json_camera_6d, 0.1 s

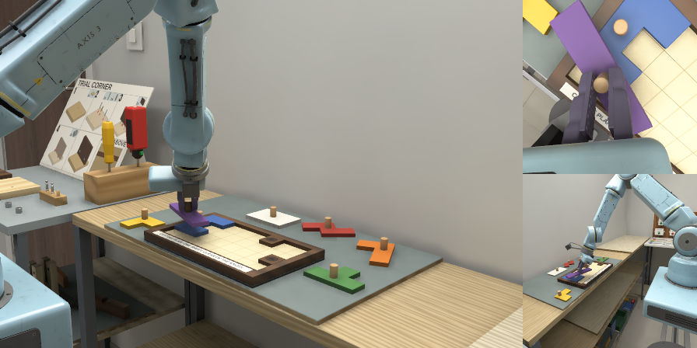R -138 58 1161, -6 72 69, 99 -2 11, 13. Base. Camera 413, 1 -97 -23
{"arm": {"position": [-0.138, 0.058, 1.161], "rotation": [-0.096, -0.691, 0.717, 0.993, -0.020, 0.114], "gripper": 0.013}, "base": [0.000, 0.000, 0.000]}

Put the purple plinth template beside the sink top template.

{"arm": {"position": [-0.135, 0.074, 1.139], "rotation": [-0.274, -0.680, 0.680, 0.947, -0.069, 0.312], "gripper": 0.010}, "base": [0.000, 0.000, 0.000]}
